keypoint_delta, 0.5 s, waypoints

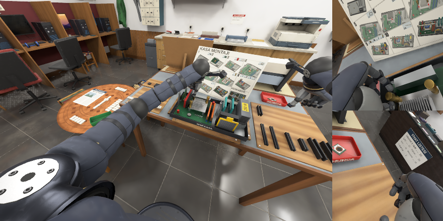R 613 342 394, -1 100 0, 99 0 14, 25, tips 17 19 106, 16 75 108, 6 44 74, -10 40 66, -21 39 60. L 171 375 554, -1 100 2, -17 1 -99, 8, tips 10 -31 124, 21 -63 125, 7 -45 69, -10 -42 62, -21 -41 56. Base. Camera 1263, 0 68 73, 100 0 0

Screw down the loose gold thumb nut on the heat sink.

R500500500495500500504500501t500500500i500501500m500500500r500500499l500500500 L500500500501499508498500492t504485496i497517496m500500499r500500499l500500500 B500500500
